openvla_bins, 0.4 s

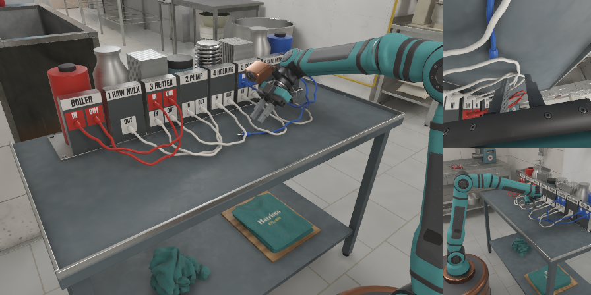R 123 -103 1119, -58 82 -1, 59 42 -69, 28. Camera 568, 2 -86 -51

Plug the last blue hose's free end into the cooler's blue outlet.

151 120 140 130 131 127 55
